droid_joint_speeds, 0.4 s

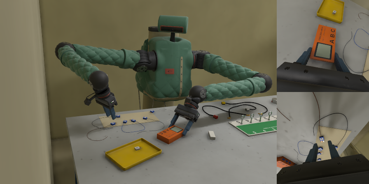R joints -43 105 41 100 120 -88 -99, 659 -561 56, -17 30 -94, -88 -48 0, 34. L joints 87 16 -89 96 -111 49 27, 804 -264 21, 35 -61 -71, -87 -50 0, 70. Torso joints 463. Camera 1794 -761 592, -90 27 -34, 27 96 4

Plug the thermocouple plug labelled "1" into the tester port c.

[-0.01, 0.00, 0.00, 0.00, 0.00, 0.01, -0.01, 0.69, 0.00, 0.00, 0.00, 0.00, 0.00, 0.00, 0.00, 0.46, 0.000]
